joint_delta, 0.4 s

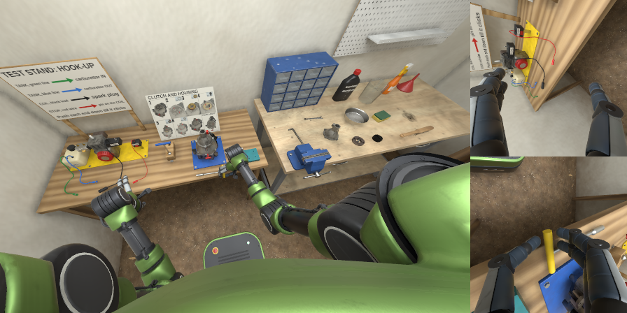R joints -16 11 80 -7 -93 -72, 514 -34 832, 1 54 -84, 3 84 54, 24, tips 0 -21 145, 12 20 146, -12 20 146. L joints 26 -15 134 0 -109 0, 425 385 1017, 69 33 -65, -58 -28 -76, 126, tips 0 75 145, 12 -74 147, -12 -74 147. Torso joints 712. Base. Head -12 58. Camera 100 -14 1704, 52 -11 -85, -21 -98 0

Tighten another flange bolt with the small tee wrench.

R500500500500500500487t500508500i500494500m500492500 B500500500
